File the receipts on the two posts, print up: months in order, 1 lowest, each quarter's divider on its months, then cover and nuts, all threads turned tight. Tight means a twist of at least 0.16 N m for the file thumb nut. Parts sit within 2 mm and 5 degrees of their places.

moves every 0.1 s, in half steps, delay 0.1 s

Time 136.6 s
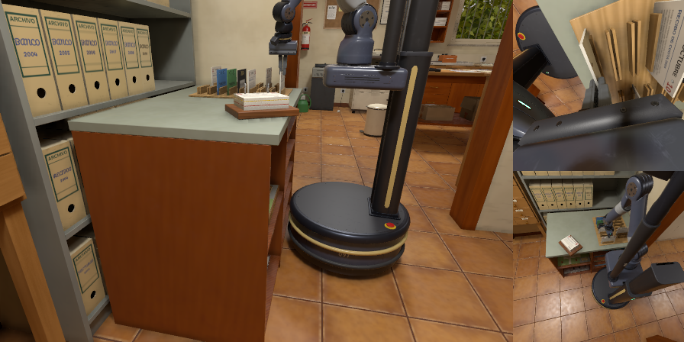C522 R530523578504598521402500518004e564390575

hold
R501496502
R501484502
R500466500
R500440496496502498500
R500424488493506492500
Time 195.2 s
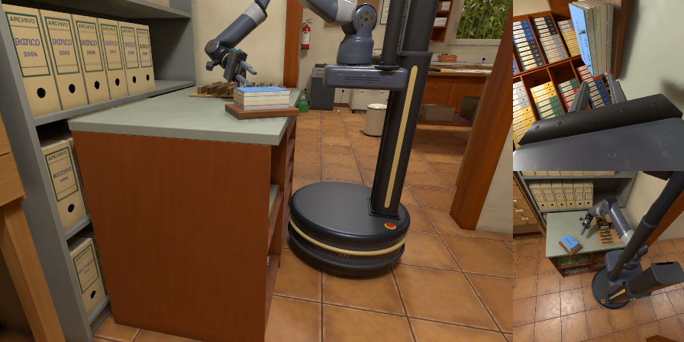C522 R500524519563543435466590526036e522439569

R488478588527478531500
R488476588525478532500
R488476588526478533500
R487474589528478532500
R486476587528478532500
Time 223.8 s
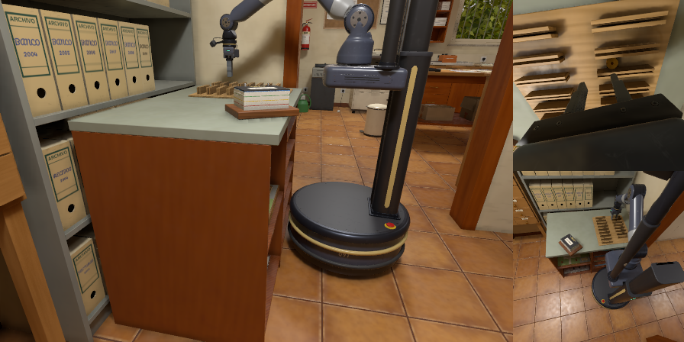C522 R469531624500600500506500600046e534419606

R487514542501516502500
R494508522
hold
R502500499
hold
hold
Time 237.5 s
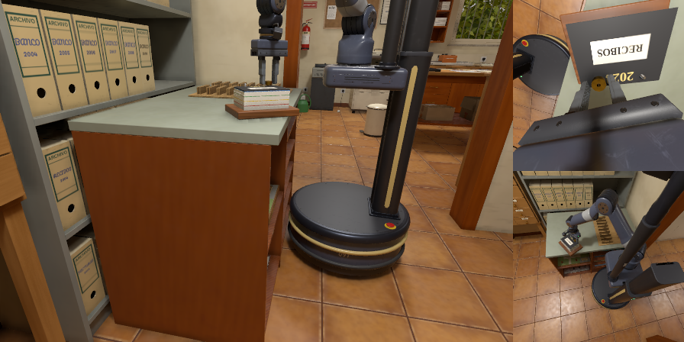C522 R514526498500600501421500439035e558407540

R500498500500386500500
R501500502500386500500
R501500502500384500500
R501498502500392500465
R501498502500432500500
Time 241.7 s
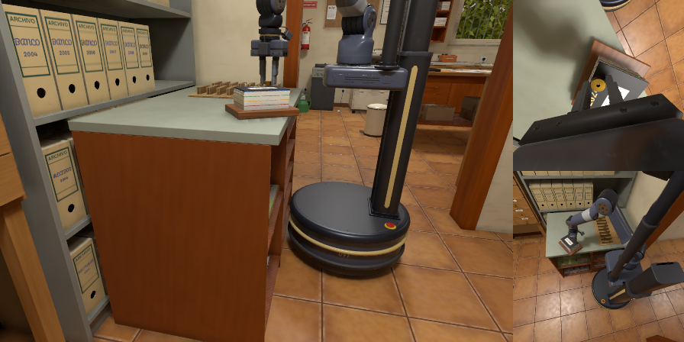C522 R514526498500600500587500450034e558407540

hold
hold
R501500502500450500500
R499500503500400500500
R499500503500386500500
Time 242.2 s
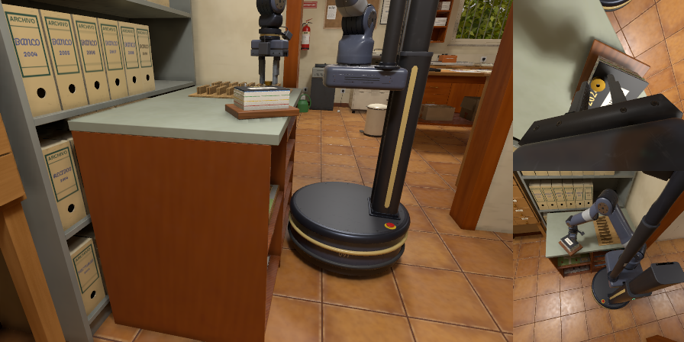C522 R514526498500600500592500462035e558407540

R501498502500384500500
R503498501500384500500
R501498502500386500500
R501500502500386500500
R501500502500386500500
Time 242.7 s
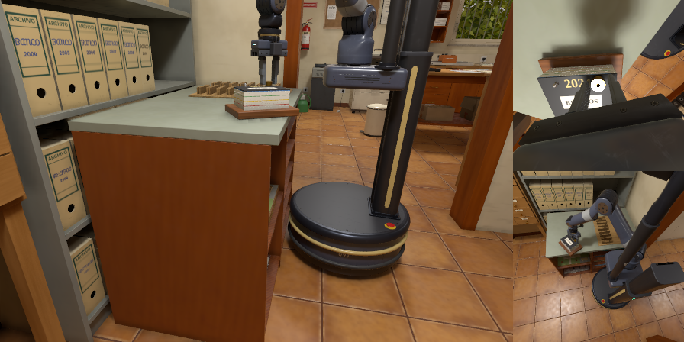C522 R514526498500600500568500573035e557407540

R501498502500384500500
R501498502500384500500
R501498502500386500500
R501498502500384500500
R501498502500384500500
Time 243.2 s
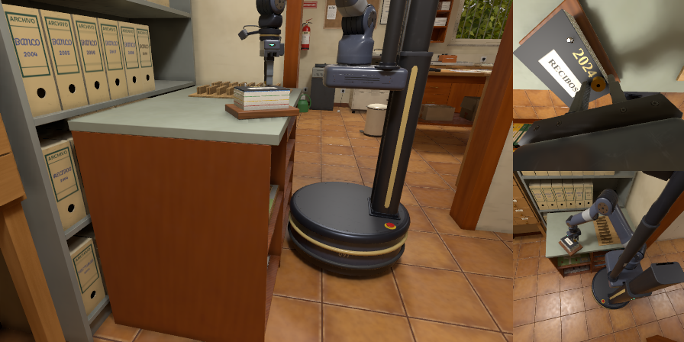C522 R514526498500600500476500597035e558407540

R501498502500384500500
R501500502500386500500
R501500502500384500500
R503498501500384500500
R503498501500384500500
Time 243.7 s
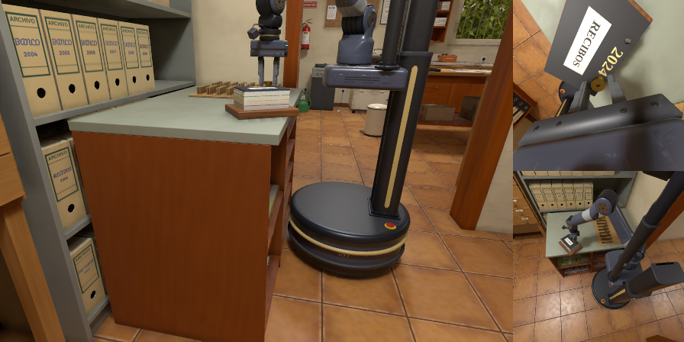C522 R514526498500600500401500512035e557407540

R501498502500384500500
R501498502500386500500
R501498502500386500500
R501500502498384501500
R501500502498384501500
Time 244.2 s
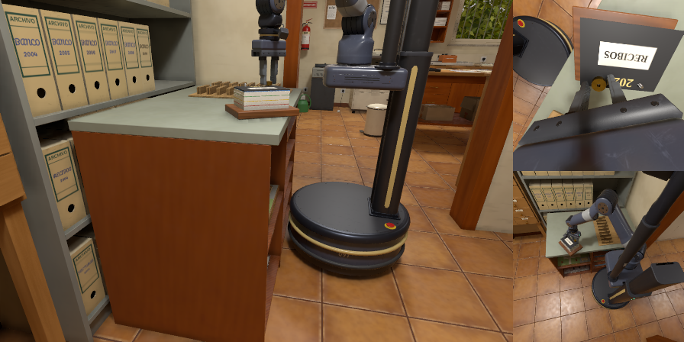C522 R514526498501600501436501423035e557407540

R501498502501384502500
R501498502501386502500
R501498502500394500465
R501498502500434500500
hold
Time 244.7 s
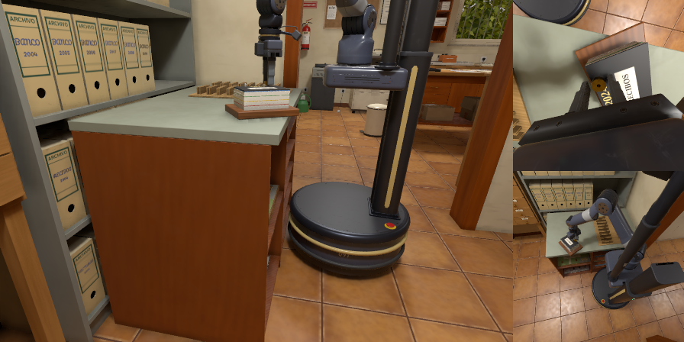C522 R514526498500600501538501407034e558407540

hold
hold
hold
R501498502500546500500
R501498502500590500500
R501498502500606500500
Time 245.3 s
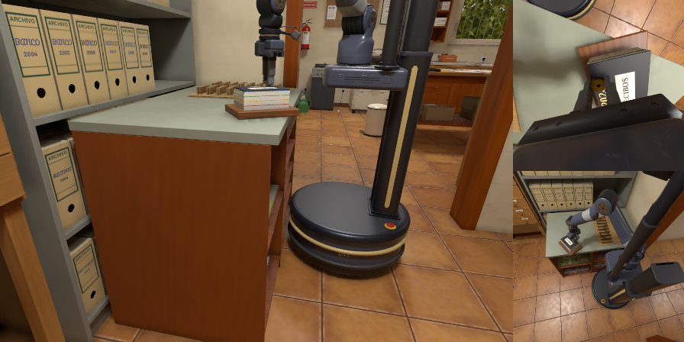C522 R514526498500600501534501406023e558407540

R501498502500608500500
R501498502498608501500
R501498502498608501500
R501498502500608500500
R501498502500606500500
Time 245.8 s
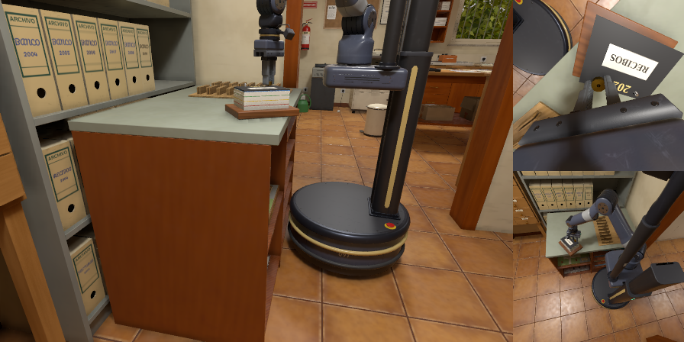C522 R514526498500600500430500428023e558407540

R501498502500606500500
R501498502500606500500
R502498503498608501500
R502498503498608501500
R502498503500608500500
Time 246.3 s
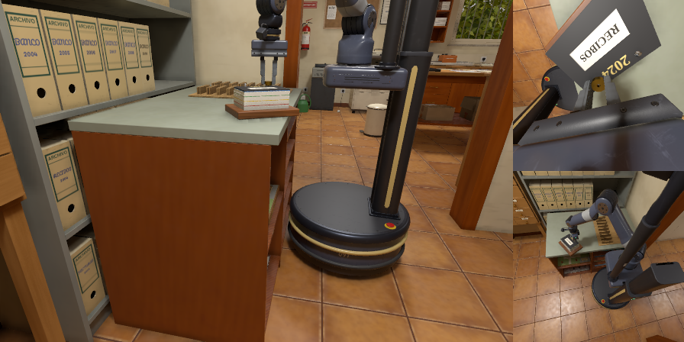C522 R514526498500600500401500512023e558407540

R502498503500606500500
R502498503500606500500
R502498503500608500500
R502498503500608500500
R502498503499608498500
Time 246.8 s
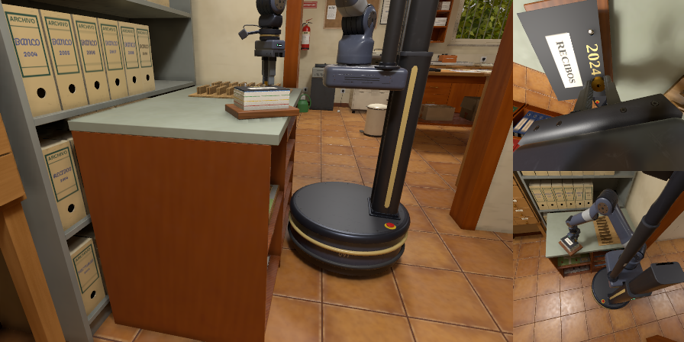C522 R514526498500600500459499591023e558407540

R504498502500608500500
R503498501500606500500
R503498501500606500500
R503498501500606500500
R501498502498608501500
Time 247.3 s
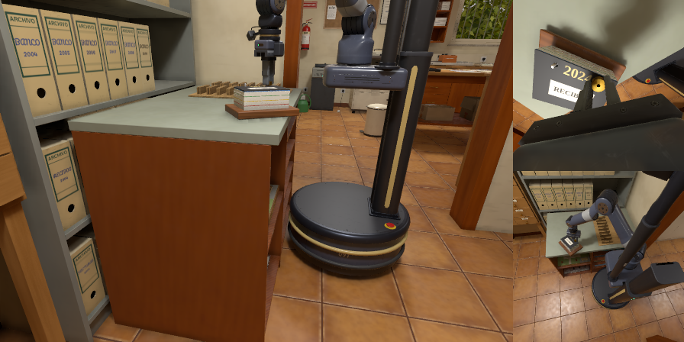C522 R514526498500600501557499582023e557408540

R501498502498608501500
R501498502500606500500
R503498501500608500500
R501498502498608501500
R501498502498600501512
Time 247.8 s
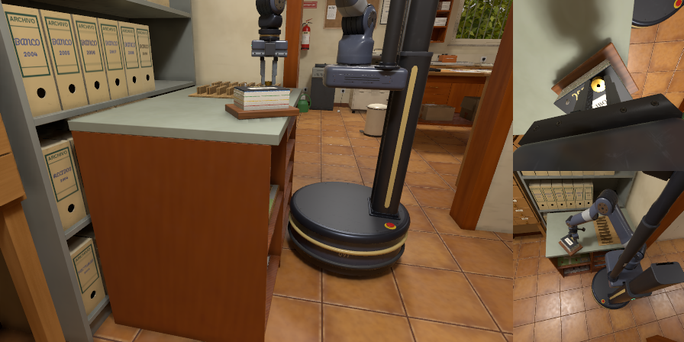C522 R514526498500600501600500494023e557408540

R501498502500562500500
R501498502500520500500
hold
hold
hold
R503500501500450500500
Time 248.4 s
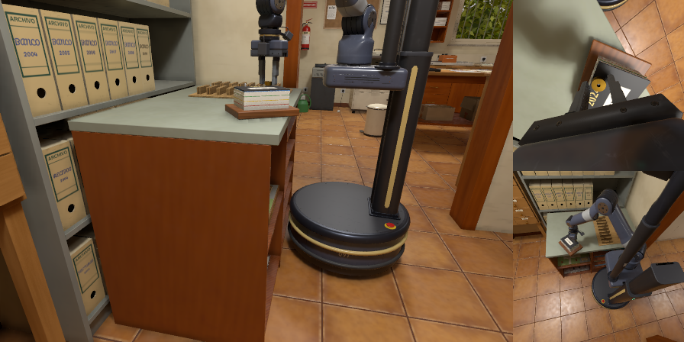C522 R514526498500600500586500449035e557407540

R503500501500402500500
R503498501500386500500
R501498502500384500500
R501498502500384500500
R501500502500384500500
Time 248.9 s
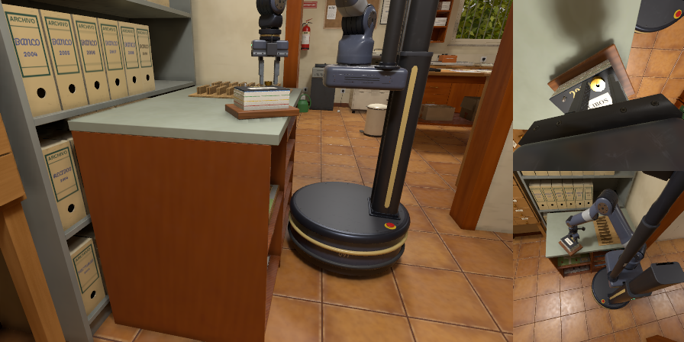C522 R514526498500600500597500526035e558407540

R501498502500386500500
R501498502500384500500
R501498502500384500500
R501500502500386500500
R501500502500386500500
